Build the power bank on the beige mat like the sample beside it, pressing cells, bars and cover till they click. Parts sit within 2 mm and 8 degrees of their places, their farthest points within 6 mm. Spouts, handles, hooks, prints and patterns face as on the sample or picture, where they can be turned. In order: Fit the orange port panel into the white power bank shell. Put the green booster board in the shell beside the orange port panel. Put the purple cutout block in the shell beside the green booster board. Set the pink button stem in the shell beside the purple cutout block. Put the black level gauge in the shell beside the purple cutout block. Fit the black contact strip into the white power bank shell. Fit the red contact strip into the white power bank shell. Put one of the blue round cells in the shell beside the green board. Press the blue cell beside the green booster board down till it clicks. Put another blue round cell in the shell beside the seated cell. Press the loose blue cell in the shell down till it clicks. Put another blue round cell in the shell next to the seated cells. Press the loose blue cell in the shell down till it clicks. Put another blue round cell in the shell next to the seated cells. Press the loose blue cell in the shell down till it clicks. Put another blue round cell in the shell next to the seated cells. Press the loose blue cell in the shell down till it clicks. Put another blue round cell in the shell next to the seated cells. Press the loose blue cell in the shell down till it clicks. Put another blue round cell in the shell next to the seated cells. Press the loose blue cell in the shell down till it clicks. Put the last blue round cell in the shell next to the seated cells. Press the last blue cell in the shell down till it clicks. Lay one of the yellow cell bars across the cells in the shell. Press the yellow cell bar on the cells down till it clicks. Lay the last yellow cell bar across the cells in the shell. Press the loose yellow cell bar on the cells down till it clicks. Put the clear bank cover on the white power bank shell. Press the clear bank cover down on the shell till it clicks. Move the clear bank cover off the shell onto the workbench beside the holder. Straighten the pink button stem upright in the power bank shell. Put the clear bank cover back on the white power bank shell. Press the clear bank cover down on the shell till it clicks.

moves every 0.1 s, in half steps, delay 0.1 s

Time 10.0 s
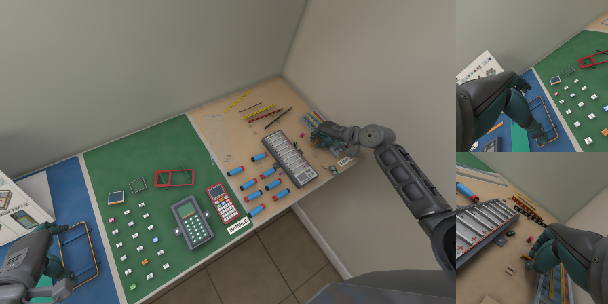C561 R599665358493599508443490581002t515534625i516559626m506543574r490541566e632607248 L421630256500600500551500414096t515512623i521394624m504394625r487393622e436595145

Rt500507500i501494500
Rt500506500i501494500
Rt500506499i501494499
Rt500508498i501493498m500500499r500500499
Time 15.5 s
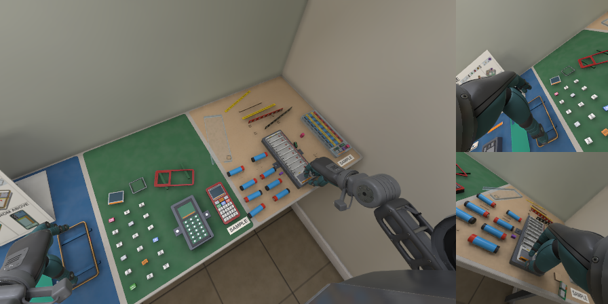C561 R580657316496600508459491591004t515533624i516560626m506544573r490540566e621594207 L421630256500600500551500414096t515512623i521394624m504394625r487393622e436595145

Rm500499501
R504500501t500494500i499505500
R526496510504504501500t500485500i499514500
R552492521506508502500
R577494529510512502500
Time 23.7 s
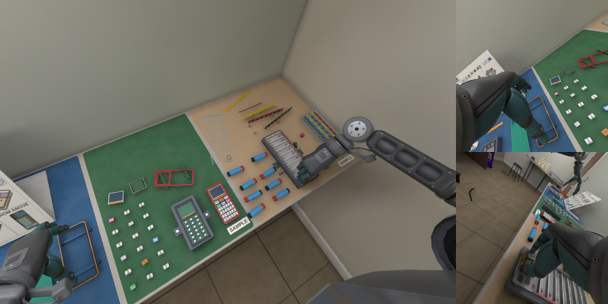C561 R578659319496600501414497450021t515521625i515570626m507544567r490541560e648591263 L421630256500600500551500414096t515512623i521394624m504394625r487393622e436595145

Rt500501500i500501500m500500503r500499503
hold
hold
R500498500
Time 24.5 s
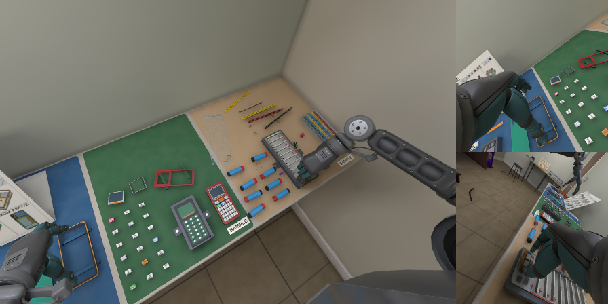C561 R578656319496600501414497450021t515522625i515572626m507544571r490540563e649590263 L421630256500600500551500414096t515512623i521394624m504394625r487393622e436595145

Rm500500502
R500500500
Rm500500501
hold
R497498501500508500500t500507499i500493500
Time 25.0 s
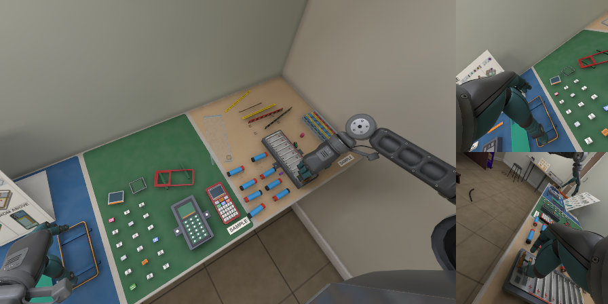C561 R578656319496600501414497450021t515522625i515571625m507544574r490540566e649590263 L421630256500600500551500414096t515512623i521394624m504394625r487393622e436595145

R488496504500530500500i500490500
R476496506499552502500i500494500
R469500508497568501500t500504500i500496500
R464500510497576501500i500498500
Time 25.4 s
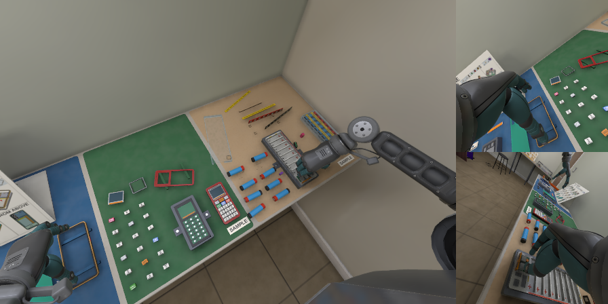C561 R575655320496600501403496474010t515528624i515563625m507543574r490540566e647593254 L421630256500600500551500414096t515512623i521394624m504394625r487393622e436595145

R462498511499580502500t500503500
R462500509501580503500t500501500i500498500e452536416
R462502509501580503500t500501500i500497500m500500499r500500499e433544411
R462504509501580503500t499500500i500499500m500500501r500500501e412550410
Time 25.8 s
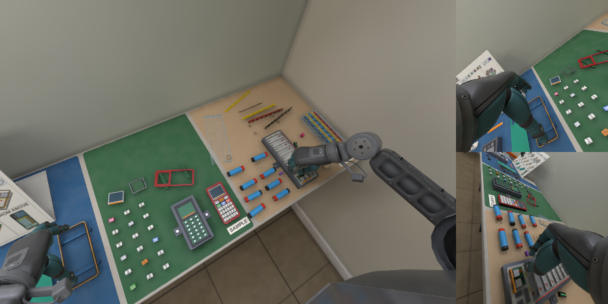C561 R566656323496600503408495539006t515531624i515561625m507543574r490540566e637600238 L421630256500600500551500414096t515512623i521394624m504394625r487393622e436595145

R467510509501580503500t500502499i500498499m500500499r500500499e407542418
R472518507499574502500t500501500i500501500m499500501r500500501e423528437
R483520504501562503500e446514456
R492516504502546501500t500500501m500500501e463506469
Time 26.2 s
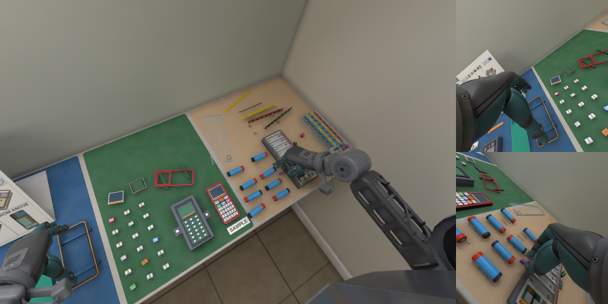C561 R560658325496600505438494578005t515532624i516560625m506543574r490540566e621607224 L421630256500600500551500414096t515512623i521394624m504394625r487393622e436595145

R500510500e480502484
R500504500500506500500e493500495
hold
hold
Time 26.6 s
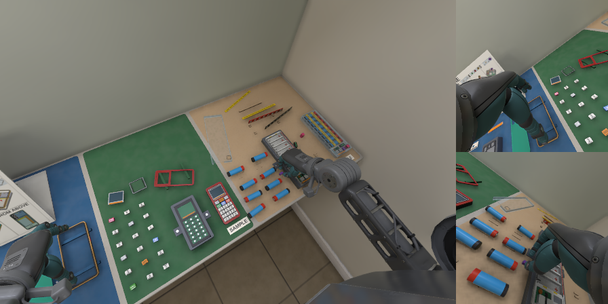C561 R560660325496600506450493587005t515532625i516561625m507544574r490540566e618607222 L421630256500600500551500414096t515512623i521394624m504394625r487393622e436594145

hold
hold
R502500501
hold
hold
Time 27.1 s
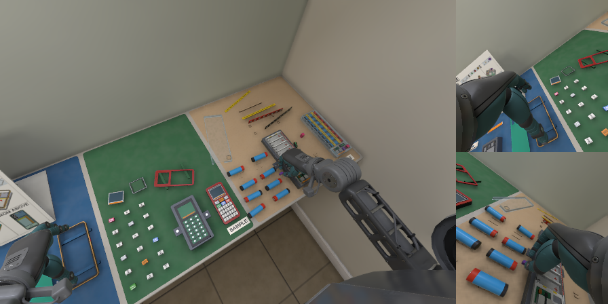C561 R560660325496600506450493586005t515532625i516561625m507544574r490540566e618607222 L421630256500600500551500414096t515512623i521394624m504394625r487393622e436594145

R500512500e509498505
R500524500501498498500e517498513
R502526501e519496513
R500520500e515496512
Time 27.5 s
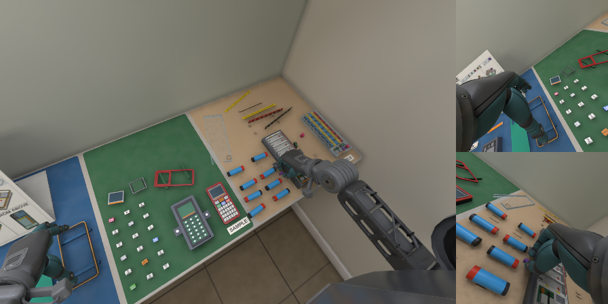C561 R560664325497600506449493586005t515532625i516561625m507544574r490540566e621607224 L421630256500600500551500414096t515512623i521394624m504394625r487393622e436595145

R500512500e511498506
hold
hold
hold
R500502500e507498505
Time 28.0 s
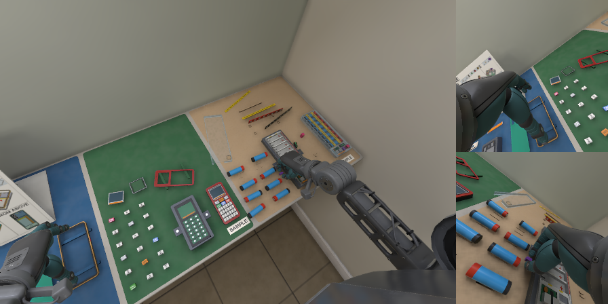C561 R560665325497600506449493586005t515532625i516561625m507543574r490540566e622607225 L421630256500600500551500414096t515512623i521394624m504394625r487393622e436595145

R500500500e512496507
Rt499501499e511496506
hold
hold
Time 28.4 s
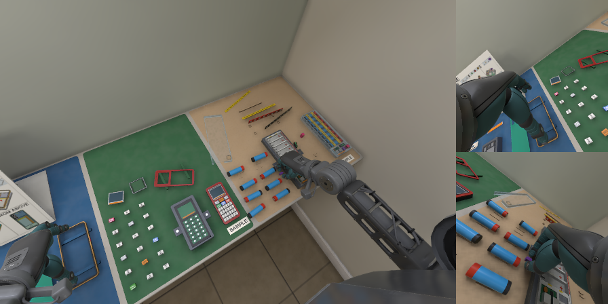C561 R560665325497600506449493586005t515533624i516561625m507543574r490540566e624606226 L421630256500600500551500414096t515512623i521394624m504394625r487393622e436595145

hold
Rt500503500i500496500
Rt500503501
Ri500495500
Rt500504500i500495500
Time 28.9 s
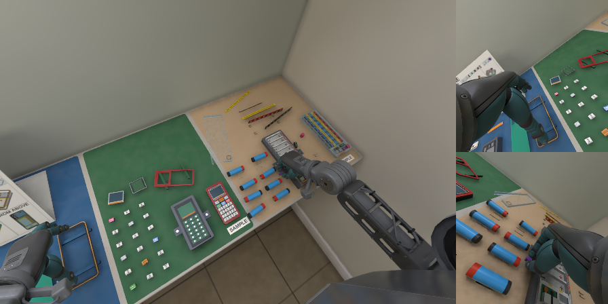C561 R560665325497600506449493586000t515535625i516557626m507543574r490540566e624606226 L421630256500600500551500414096t515512623i521394624m504394625r487393622e436595145

Rt500505500i500495500
Rt500501500i500497500
Rt501503499i501497499m500500499r500500499
Rm500500498r500500498
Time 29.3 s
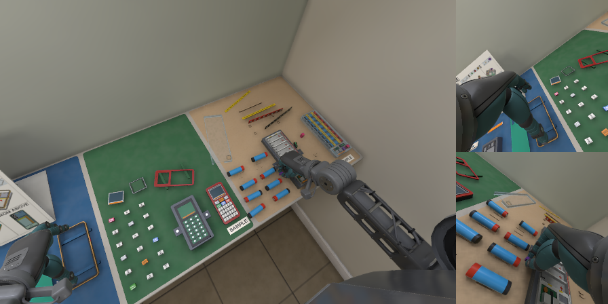C561 R560665325497600506449493586000t515536625i516555626m506543574r490540566e624606226 L421630256500600500551500414096t515512623i521394624m504394625r487393622e436595145

Rm500500497r500500497
hold
hold
R498488499
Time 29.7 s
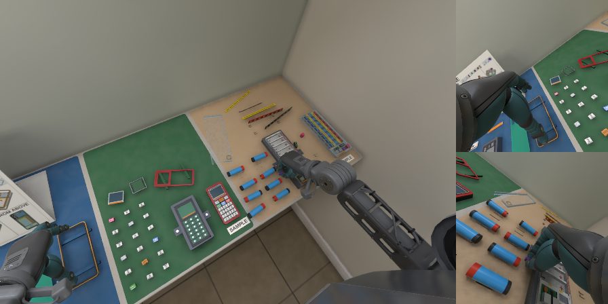C561 R560665325497600506449493586000t515536625i517555626m507544571r490540563e624606226 L421630256500600500551500414096t515512623i521394624m504394625r487393622e436595145

R500474500500498500500
R506458502500488500500
R513448505500474500500e564470541
R534460513500454500500e586454562
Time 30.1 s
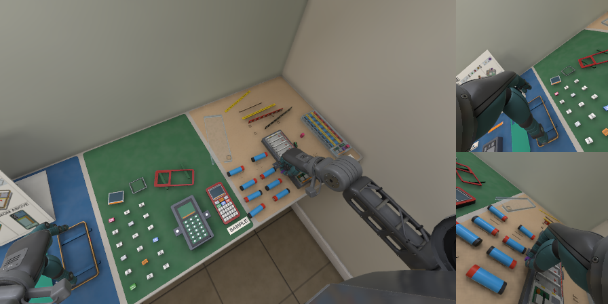C561 R561657326496600506442493581000t515536625i517555626m507544571r490540563e631603230 L421630256500600500551500414096t515512623i521394624m504394625r487393622e436595145

R549482518500438500500e609426592
R557496524499434502500e611404614
R559498526497434501500e574422600
R558500528498432499500e540448581
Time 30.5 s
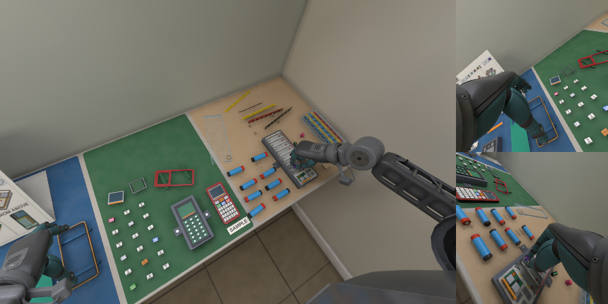C561 R573655330495600503411494545000t515536625i517555626m507544571r490540563e651586250 L421630256500600500551500414096t515512623i521394624m504394625r487393622e436595145

R557500525499428502500e523466577
R560500527499424502500e512476577
R562498528499422502500
R559502524500422500500
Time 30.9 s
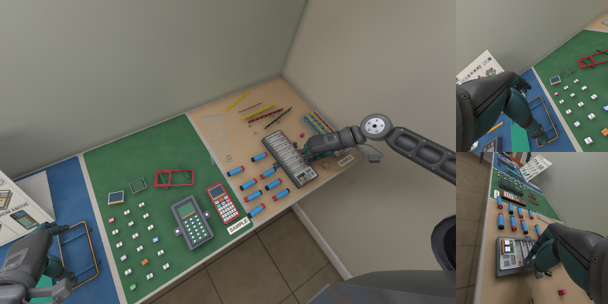C561 R586654335493600500401493492000t515536625i517555626m507544571r490540563e654581266 L421630256500600500551500414096t515512623i521394624m504394625r487393622e436594145

R556512523500424500500
R543526516500440500500
R522542508500464500500
R506544500500484500500
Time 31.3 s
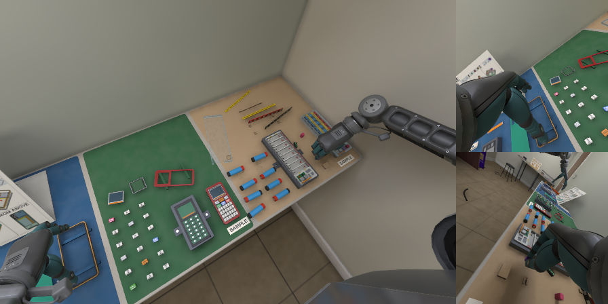C561 R595660339493600497413493451000t515536625i517555626m507544571r490540563e651580280 L421630256500600500551500414096t515512623i521394624m504394625r487393622e436594145

R499524497500494500500
R500506500
hold
hold
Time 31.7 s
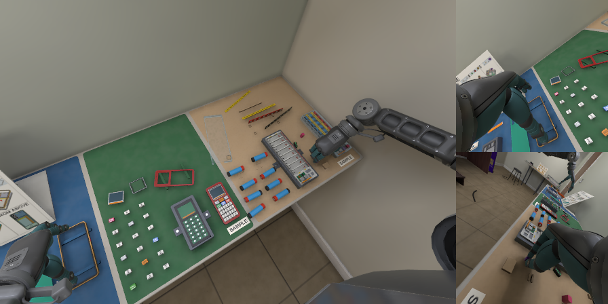C561 R595663339493600497414493449000t515536625i517555626m507544571r490540563e650581282 L421630256500600500551500414096t515512623i521394624m504394625r487393622e436594145

R498504499
R498508499501500498500
R498508499
R498508499
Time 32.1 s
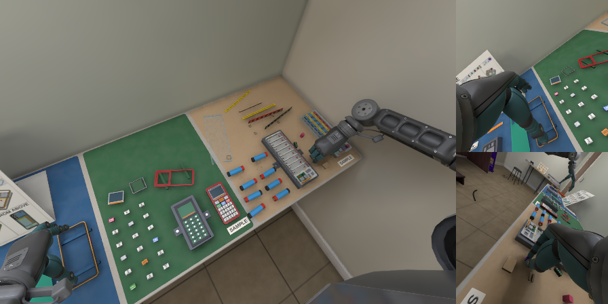C561 R594664338494600497414493449000t515536625i517555626m507544571r490540563e650582282 L421630256500600500551500414096t515512623i521394624m504394625r487393622e436594145

hold
R500502500
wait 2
Rt500502499i500498499m500500499
Rt500501500i500499500m500500499
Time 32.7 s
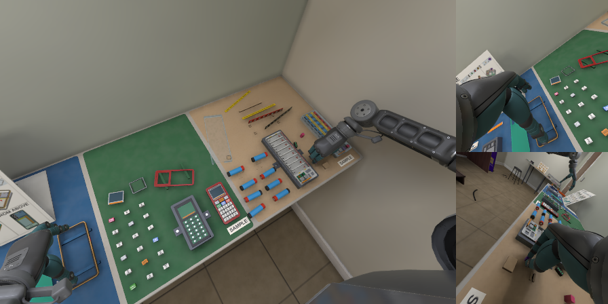C561 R594664338494600497414493449000t515536625i517555626m507544571r490540563e650582282 L421630256500600500551500414096t515512623i521394624m504394625r487393622e436594145

Rt500499500i500501500m500500501
Rt500497500i500503500m500500501
Rt500495500i500505500
Rt500494500i499507500m500500501r500500501
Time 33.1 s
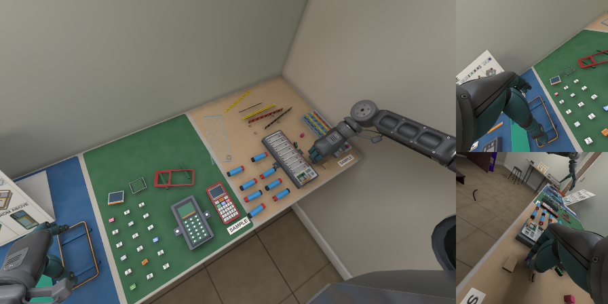C561 R594664338494600497414493449001t515534625i516557626m507544572r490540563e650582282 L421630256500600500551500414096t515512623i521394624m504394625r487393622e436594145

Rt500497500i499505500m500500502r500500502
hold
Rt500501500r500500502
Ri500500499
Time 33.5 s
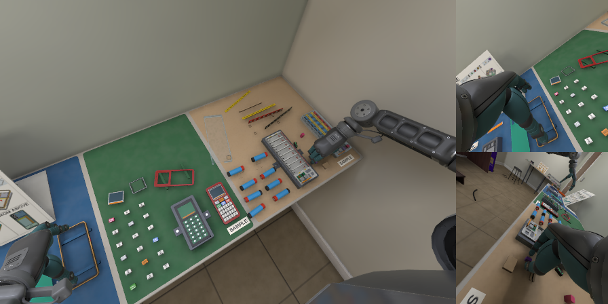C561 R594664338494600497414493449007t515531625i516563626m507544574r490540566e650582282 L421630256500600500551500414096t515512623i521394624m504394625r487393622e436594145

Rm500500501
R500494500e504490506
R500490500
R500482500
R500478500
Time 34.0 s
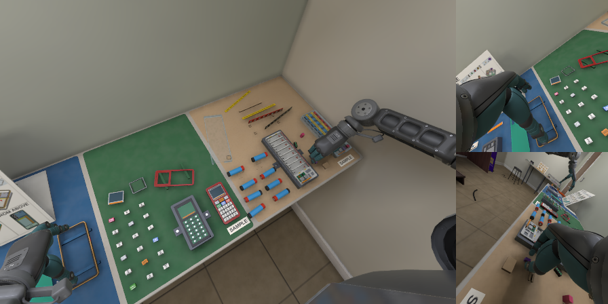C561 R594662338494600497414493449007t515531625i516562625m507544575r490540566e651580282 L421630256500600500551500414096t515512623i521394624m504394625r487393622e436595145

R500486500
hold
hold
R500498500500524500500t500496500i499504501
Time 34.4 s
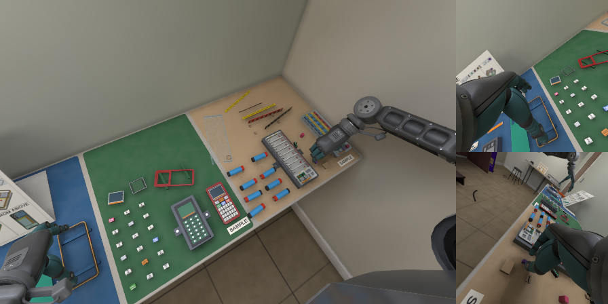C561 R594661338494600497414493449007t515531625i516562625m507544575r490540566e651579282 L421630256500600500551500414096t515512623i521394624m504394625r487393622e436595145

R500496500500550500500
R501496496498566499500i499503500
R501494498500574500500
R502494501501578498500
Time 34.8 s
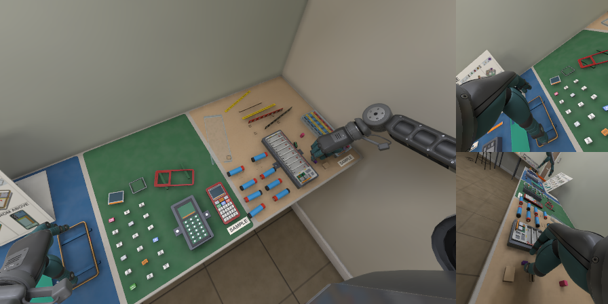C561 R594660338494600499401493491012t515527625i515566625m507544575r490540566e654581268 L421630256500600500551500414096t515512623i521394624m504394625r487393622e436595145

R504496500501580498500
R504498500500580500500e489522408
R502500501502578501500e469544401
R500502500500578500500e453554403
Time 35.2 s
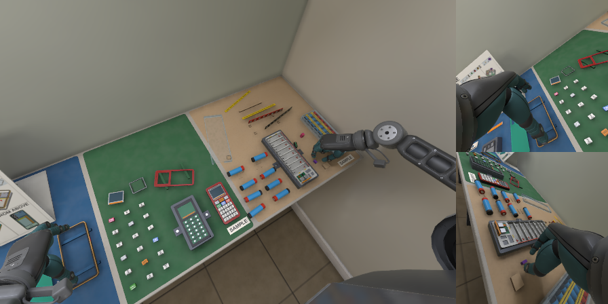C561 R595659339495600503416494554013t515527625i515566625m507544575r490540566e652585249 L421630256500600500551500414096t515512623i521394624m504394625r487393622e436595145

R498504499500576500500
R499504502500564500500
R500502500501548498500
R500502500501526498500
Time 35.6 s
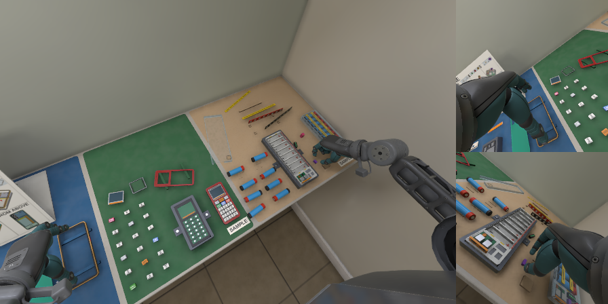C561 R596660339497600504444495582013t515527625i515566625m507544575r490540566e641595234 L421630256500600500551500414096t515512623i521394624m504394625r487393622e436594145

hold
hold
R502500501500500500500
hold
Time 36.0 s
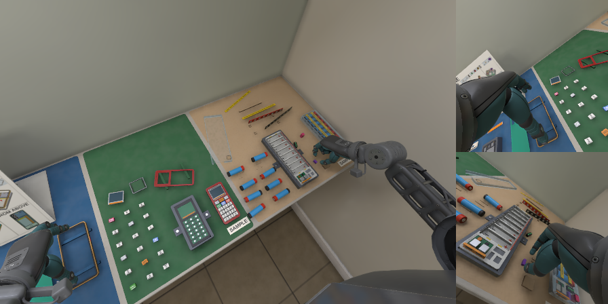C561 R596660339497600505447495585013t515527625i515566625m507544575r490540566e639596233 L421630256500600500551500414096t515512623i521394624m504394625r487393622e436594145

R500512500
R500522500
R500524500
R502520501
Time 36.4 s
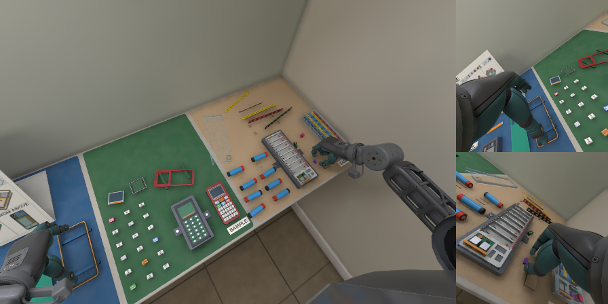C561 R596664339497600505447495585013t515527625i515566625m507544575r490540566e639597233 L421630256500600500551500414096t515512623i521394624m504394625r487393622e436594145

R500512500
hold
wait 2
Rt500507500i500496500
hold
